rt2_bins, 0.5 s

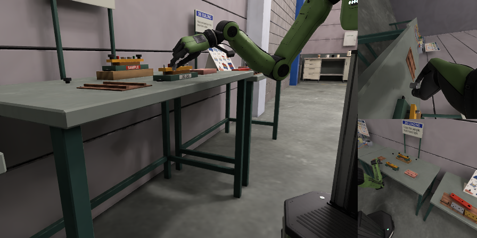R 659 -286 924, 51 -57 -64, 84 50 21, 7, tips 14 31 124, 15 62 125, 7 45 63, -10 43 56. Base. Camera 1004 548 944, -38 -89 -24, -92 40 -2

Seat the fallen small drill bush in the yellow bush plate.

0 152 141 112 108 155 145 255 128 128 128 128 128 128 128 128 128 128 128 128 128 128 128
